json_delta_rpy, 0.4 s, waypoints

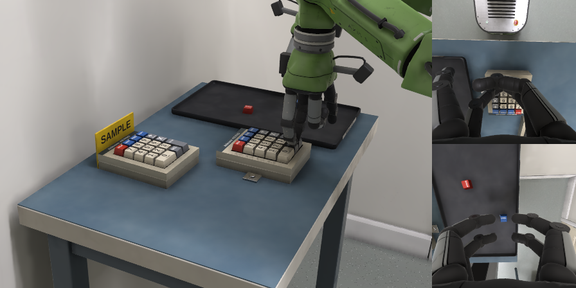R 441 -215 62, 15 0 -99, -1 -100 0, 24, tips 18 -20 131, 18 20 131, -18 20 130, -18 -20 131. L 352 27 54, -1 0 -100, 1 100 0, 44, tips 18 -29 102, 18 -89 139, -18 -6 147, -18 6 147. Base. Camera 126 841 452, 38 -81 -44, -90 -44 2

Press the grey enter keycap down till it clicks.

{"right": {"position": {"x": 1.8, "y": 0.9, "z": 0.0}, "rotation": {"roll": -0.1, "pitch": 0.1, "yaw": 0.0}, "thumb": {"thumb_x": 0.0, "thumb_y": 0.3, "thumb_z": 0.3}, "index": {"index_x": 0.0, "index_y": -0.1, "index_z": 0.3}, "middle": {"middle_x": 0.0, "middle_y": -0.9, "middle_z": 0.2}, "ring": {"ring_x": 0.0, "ring_y": -0.2, "ring_z": 0.5}}, "left": {"position": {"x": 11.4, "y": -18.9, "z": 4.0}, "rotation": {"roll": 0.0, "pitch": 1.3, "yaw": 0.0}, "thumb": {"thumb_x": 0.0, "thumb_y": 0.0, "thumb_z": 1.6}, "index": {"index_x": 0.0, "index_y": -0.3, "index_z": -0.2}, "middle": {"middle_x": 0.0, "middle_y": 6.5, "middle_z": -2.3}, "ring": {"ring_x": 0.0, "ring_y": -6.7, "ring_z": -2.2}}}
